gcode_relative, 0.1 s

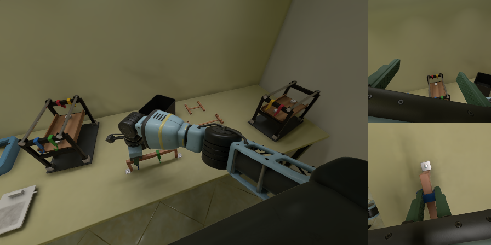R 559 53 73, 0 17 -99, 100 0 0, 20. L 406 402 616, 99 -12 -7, -14 -92 -37, 110. Base. Head -20 44. Camera 159 -28 639, 68 -25 -70, -34 -94 0

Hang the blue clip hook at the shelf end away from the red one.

T1 G91 G1 X-0.2 Y0.0 Z2.1 A0.0 B0.0 C0.0 S0.0
